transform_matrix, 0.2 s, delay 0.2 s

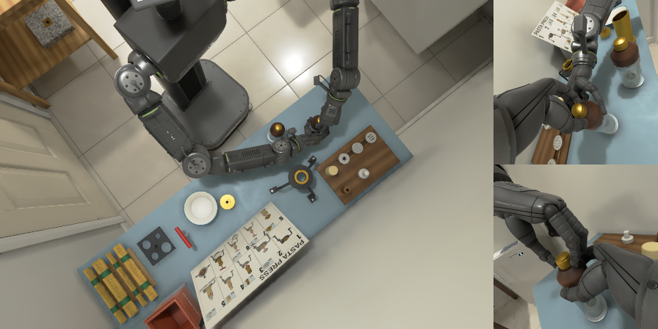R 560 140 122, -32 85 -42, 94 35 -1, 45, tips 14 10 104, 21 68 105, 6 68 105, -8 37 47, -19 35 42. L 561 139 163, -1 2 -100, -48 88 3, 27, tips 13 -20 105, 20 -58 105, 6 -60 105, -8 -36 47, -18 -35 43. Base. Camera 525 -231 1255, -5 7 -100, 75 66 0
right matrix: -0.141 0.935 -0.324 0.560 0.394 0.354 0.848 0.140 0.908 -0.008 -0.418 0.122; gripper: 0.045; thumb: 0.014 0.010 0.104; index: 0.021 0.068 0.105; middle: 0.006 0.068 0.105; ring: -0.008 0.037 0.047; little: -0.019 0.035 0.042
left matrix: -0.879 -0.477 -0.009 0.561 -0.477 0.879 0.024 0.139 -0.004 0.025 -1.000 0.163; gripper: 0.027; thumb: 0.013 -0.020 0.105; index: 0.020 -0.058 0.105; middle: 0.006 -0.060 0.105; ring: -0.008 -0.036 0.047; little: -0.018 -0.035 0.043
base: 0.000 0.000 0.000

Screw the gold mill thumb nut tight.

right matrix: -0.145 0.935 -0.323 0.560 0.393 0.354 0.849 0.140 0.908 -0.003 -0.418 0.121; gripper: 0.030; thumb: 0.012 0.034 0.099; index: 0.019 0.056 0.103; middle: 0.006 0.056 0.102; ring: -0.008 0.037 0.046
left matrix: -0.226 -0.974 -0.007 0.561 -0.974 0.226 -0.001 0.138 0.002 0.007 -1.000 0.164; gripper: 0.029; thumb: 0.012 -0.018 0.105; index: 0.020 -0.059 0.106; middle: 0.005 -0.060 0.105; ring: -0.008 -0.034 0.054; little: -0.018 -0.034 0.047
